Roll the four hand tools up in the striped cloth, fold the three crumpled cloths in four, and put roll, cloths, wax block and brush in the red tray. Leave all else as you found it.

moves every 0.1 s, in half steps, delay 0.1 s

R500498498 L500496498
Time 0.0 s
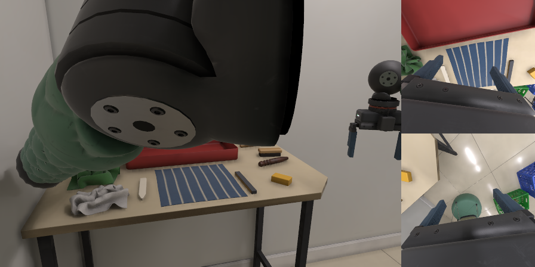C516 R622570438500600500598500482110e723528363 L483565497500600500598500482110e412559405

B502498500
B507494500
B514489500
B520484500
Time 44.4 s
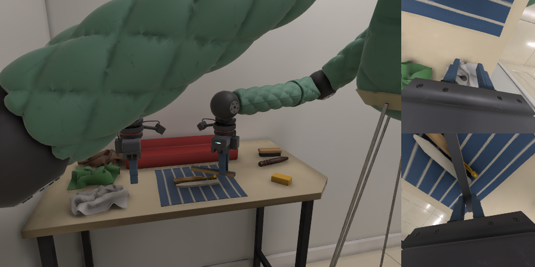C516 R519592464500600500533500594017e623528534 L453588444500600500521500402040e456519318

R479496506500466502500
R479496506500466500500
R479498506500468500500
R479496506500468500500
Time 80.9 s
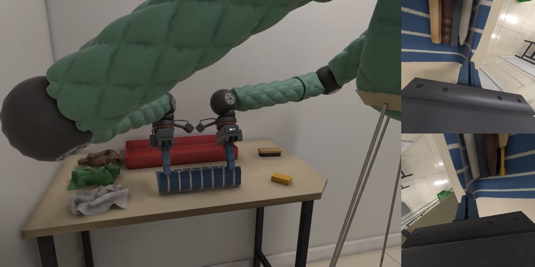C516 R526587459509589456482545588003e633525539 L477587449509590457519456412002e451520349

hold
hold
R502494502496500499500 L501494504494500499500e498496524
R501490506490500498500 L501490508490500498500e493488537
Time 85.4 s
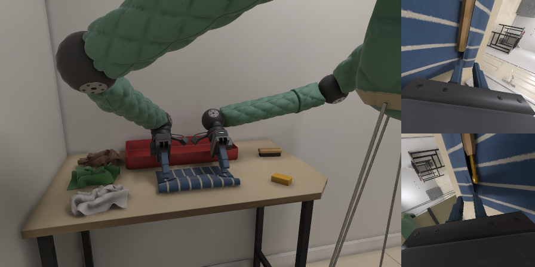C516 R523595474516561423487579560023e637533534 L474595464516562423512421440022e449501395

R502498500 Le506490525
R501496504 L501496504e505488527
R501492508502500500503 L500492510502498500503e505486529
R499490514504500501500 L499488514504500501500e505482529
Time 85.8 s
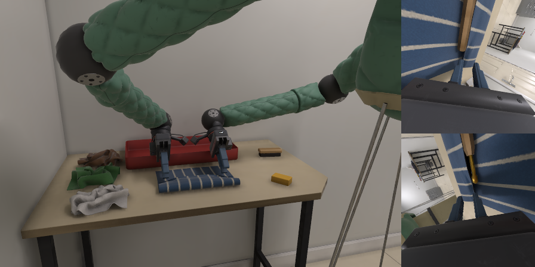C516 R523594475516562423487579561023e636533534 L473595465517562423513422439026e449497397

R499486518506500501506 L499484518504500501503e506482532
R498486520508500503500 L498486522508500503500e505482527
R498486522511500504503 L498486522513500504503e502482523
R498486524518500503500 L498484524518500503500e498482510
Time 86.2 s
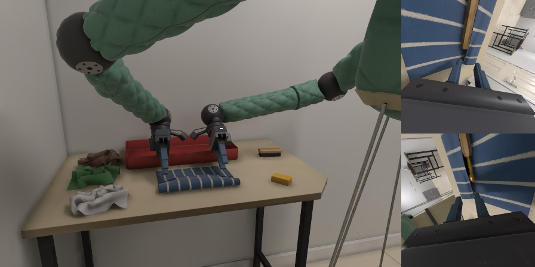C516 R522592480515567427486575565032e637529537 L473592470515567428514426434032e448491400

R495486526522500504500 L495486526522500504500
R495490528526500505500 L495490528526500505500
R495494530529500507504e487468518 L495494528527500507504
R497500530531500508500e487468518 L497500526531500508500
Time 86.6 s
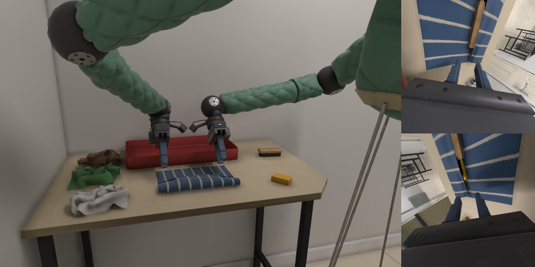C516 R520590486512580441483560578036e636523541 L471591476512580441516440422036e445488397

R497504528535500506500 L497504528535500508500
R497506528535500506500 L495506528535500506500
R495504530535500508503 L495506530535500506503
R497504530535500508500 L497504530535500508500
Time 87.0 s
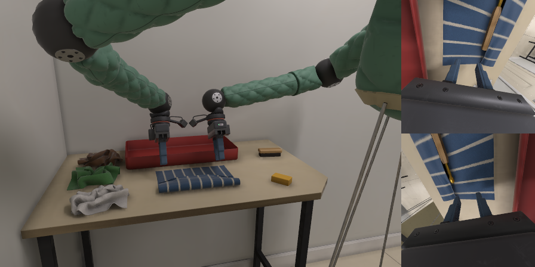C516 R519592492507593464481537591039e635517545 L470592482508593464519463409039e442487389

R495504530535500508500 L497504530535500508500
R497506526531500506500 L497506526531500506500e497508481
R498510520528500505500 L498508520528500505500e499506486
R499514514522500504500 L499512514522500504500
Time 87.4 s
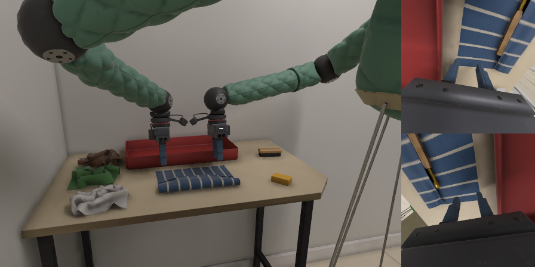C516 R518594498503599487480513597039e633513546 L469594488503599487520487403039e441487383

R501514508514500502500 L501514506516500503500
R503514505510500502500 L501514504512500502500
R502508502508500503500 L501508504508500501500
R502502500 L502502502
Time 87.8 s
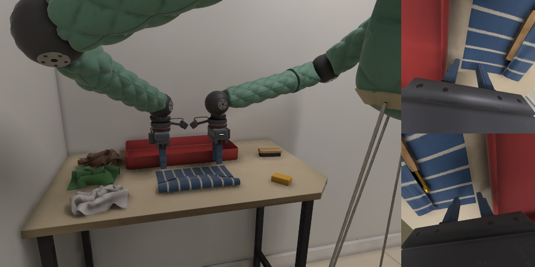C516 R517598500501600496480504598039e632514546 L468598489501600496520496402039e440489380

R504498501502500500500
R504498499
hold
hold
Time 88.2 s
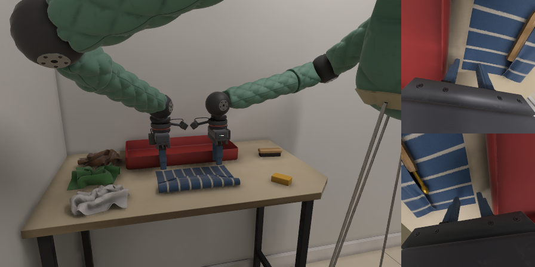C516 R517598500500600497480503598039e632514546 L468598489501600496521496402039e441489380

hold
L504496499
hold
L502496498
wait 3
R497490491500500500513 L473492493
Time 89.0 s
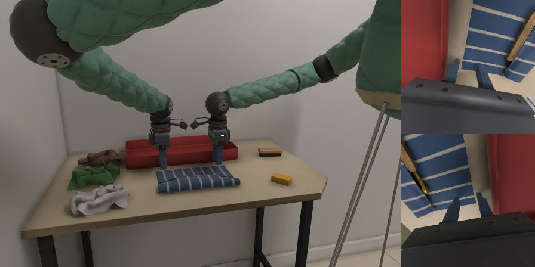C516 R517598500501600497480503598039e632514546 L468598489501600496520496402039e440489379

R493482484502500500526 L447488488
R488472476504500501500 L461490489
R486468467504500501510 L489496494
R483472460504500501500e459496493
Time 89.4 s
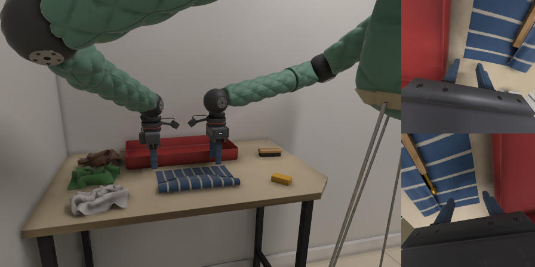C516 R514593495500600499480501598072e628513545 L460597487501600496521496402039e439488376

R478478451502498500506e452500487 L504496501500500502500
R473488446e449508479 L504496501
R469494437500500500506
R469498435
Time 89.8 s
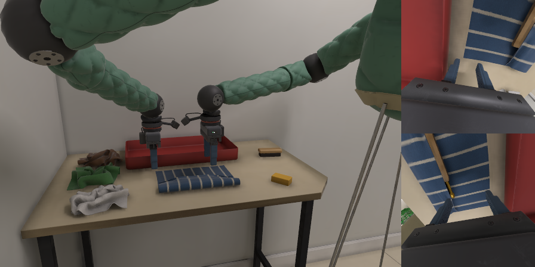C516 R508590483500600500479500598084e618514541 L461597488501600496521496402039e439488376

R469498434500500502506
R471498436
R471500438
R476506451
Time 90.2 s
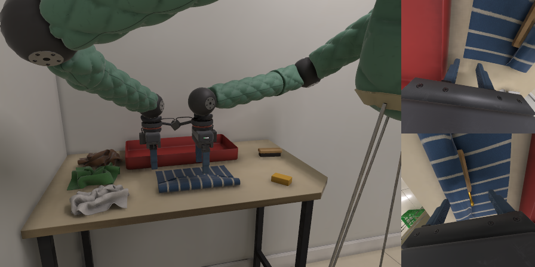C516 R501591468500600500479500598090e608518534 L461597488501600496521496402039e439488376

R486512465e466510476
R493520481
R499526494
R504530501
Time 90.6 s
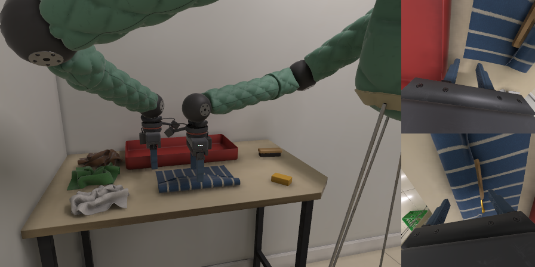C516 R498596464500600500479500598090e604520531 L461597488501600496521496402039e439488377

R504530501
R502522498
R502514498
R502506498
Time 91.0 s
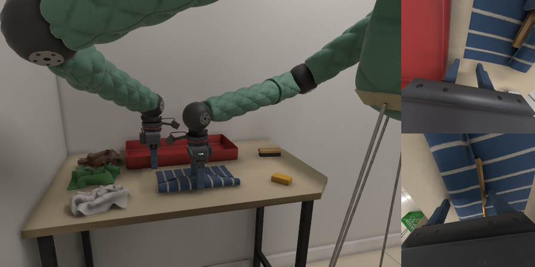C516 R499601464500600499479500598090e604523529 L461597488501600496521496402039e439488376

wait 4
R502496500
hold
hold
R502496498
hold
hold
R502496498500500500497
R503496496
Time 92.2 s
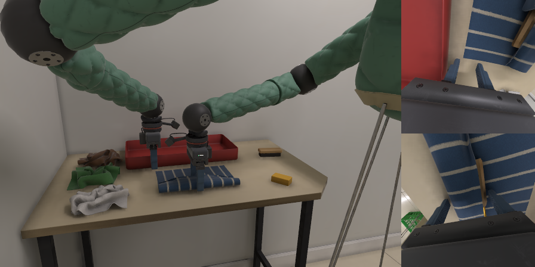C516 R499601464500600499479500598090e604523529 L461597488501600496521496402039e439488376

hold
R505498497500500500497
R505498495
R503498494500500500497
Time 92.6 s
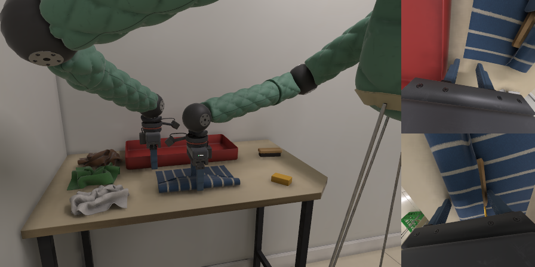C516 R499601463500600499479501598084e604523529 L461597488501600496521496402039e439488376

hold
R503496496500500500497
R503496494
R503496494500500500497
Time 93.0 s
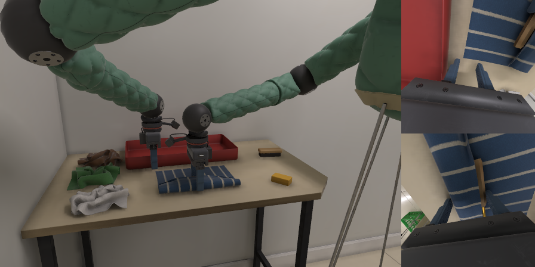C516 R499601462500600499479501598078e604523529 L461597488501600496521496402039e439488376

hold
R504498501500500500497
R504498501
R502498500500500500497
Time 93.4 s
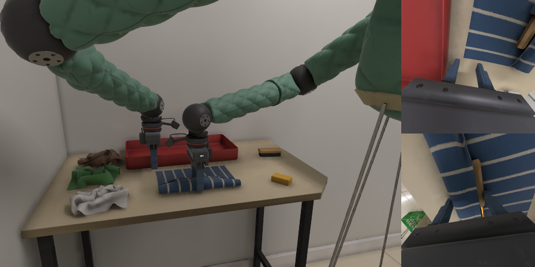C516 R499601462500600499479501598072e604523528 L461597488501600496521496402039e439488376

hold
R502496498502500502497
hold
R504496499500500500497
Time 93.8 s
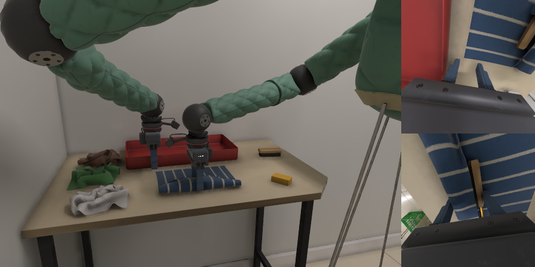C516 R499601462500600500479500598067e604523528 L461597488501600496521496402039e439488376

hold
R502498500500500500497
hold
hold
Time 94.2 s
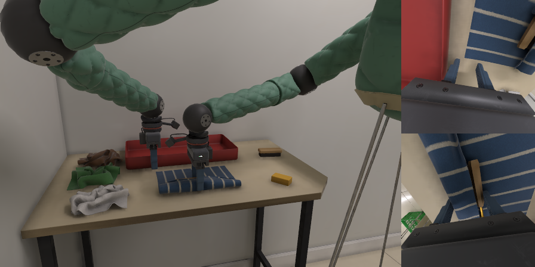C516 R499601462500600500479500598067e604523528 L461597488501600496521496402039e439488376

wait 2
R502496500500500500508
R502496502
R501496504
R502494502
R504488501
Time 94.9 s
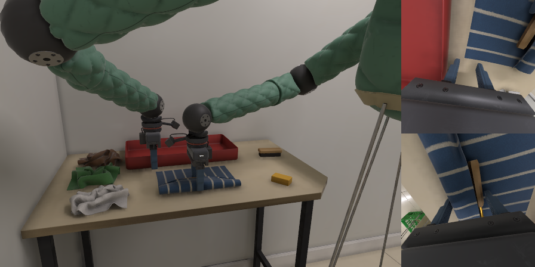C516 R499601462500600500479500598075e604523529 L461597488501600496521496402039e439488376

R504480501
R504474503
R502468502e491484506
R504466503
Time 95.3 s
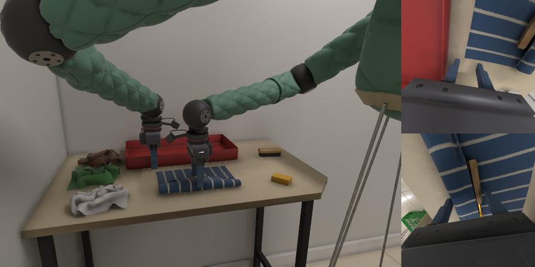C516 R499597463500600500479500598075e604521530 L461597488501600496521496402039e439488376

R505468505500500500490
R513474517
R523482533498500500481
R533490553 L508498501
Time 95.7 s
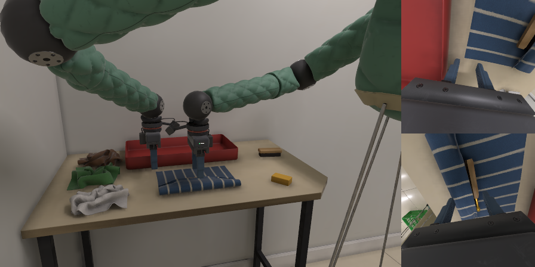C516 R500591465500600500479500598056e607518534 L461597488501600496521496402039e439488377

R541496566498500500491 L514498501
R548500574498500500500e555484534 L520500500
R546500569498500500490e554484530 L524500500500500500497
R544500569498500500500e554486526 L527502499
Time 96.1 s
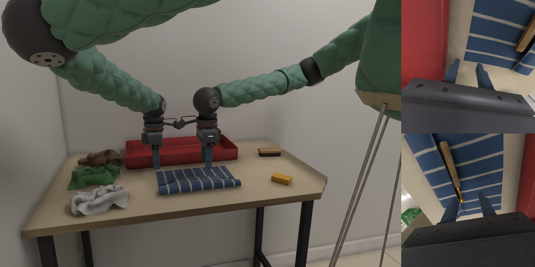C516 R509591480500600498479502598037e620515542 L464597488501600496521496402039e440489377

R544504571498500500500e553488524 L525502498
R536514561e542494516 L521500498
R524522549 L516498499
R512526533
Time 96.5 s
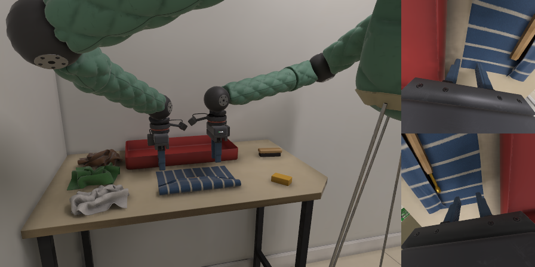C516 R517593494500600497479503598036e631513546 L468598488501600496521496402036e440489378

R503524517
R499512504
R502502500500500500500
hold
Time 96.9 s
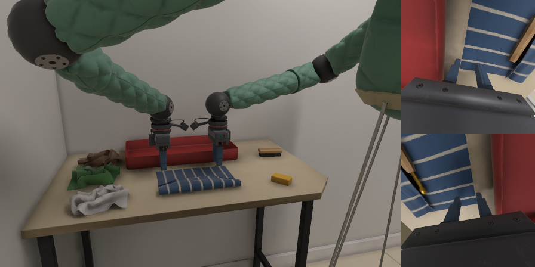C516 R517598498501600497479503598036e632514546 L468598488501600496521496402036e440489378

hold
R504492487 L506492487502500500500
R508488469502500500496 L510488469502500500496
R513482450504500501500 L511484449504500501500e490490466
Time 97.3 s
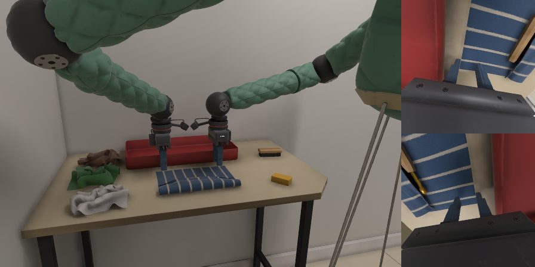C516 R518597496501600497479503598036e631514545 L469597486501600497521497402036e439489374

R515480440504500501500 L515480438504500501500
R516482436504500501500 L516480432504500503500
R516486434e480508488 L516486432
R516492434e478510486 L517492430500500500500
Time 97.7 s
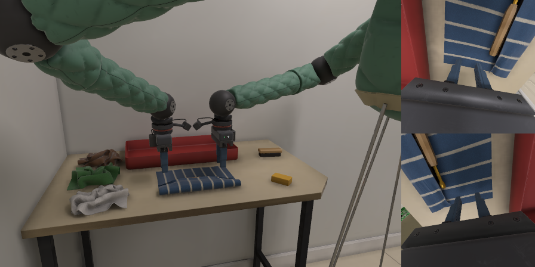C516 R521594483500600500479500598032e629516544 L472594472500600500520500402032e437485361

R515496438e480516484 L516496432
R513504450e484520485 L516504444
R510510465e488516488 L511508463
R506516481 L506516479
